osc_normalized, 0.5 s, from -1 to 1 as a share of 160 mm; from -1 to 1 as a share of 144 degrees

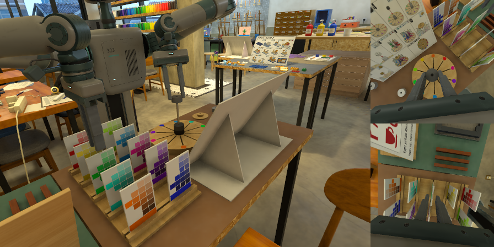R 592 -379 168, -1 0 -100, -100 1 1, 21. L 516 -26 184, 32 -19 -93, -51 -86 0, 40. Base. Camera 1090 -546 431, -65 63 -43, 71 70 -6

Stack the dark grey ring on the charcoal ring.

[0.000, 0.000, 0.000, 0.000, 0.000, 0.000, 0.67, 0.005, 0.000, -0.073, 0.000, 0.000, 0.000, 1.00, 0.000, 0.000, 0.000]
